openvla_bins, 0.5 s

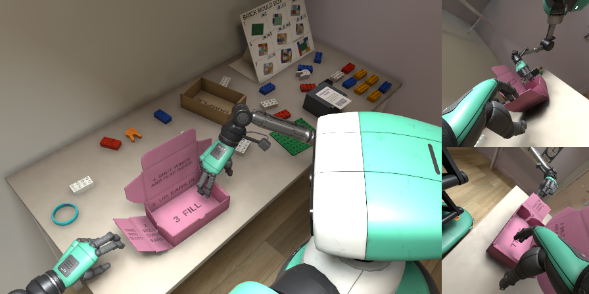R -8 104 1090, -1 66 75, -70 54 -47, 88, tips 15 -4 125, 24 98 126, 6 100 125, -10 40 66, -21 39 59. L -269 268 915, 41 11 91, -49 87 12, 50, tips 15 -15 124, 24 -81 125, 6 -81 125, -10 -40 65, -21 -39 59. Base. Camera 945, 5 -69 -73

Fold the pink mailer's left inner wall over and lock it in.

128 132 132 130 126 125 196 128 135 128 128 122 128 128 120 128 128 128 128 128 128 128 130 127 128 128 128 128 117 128 126 128 128 131 128 128 131 128 128 128 129 128 128 129 128 128 128
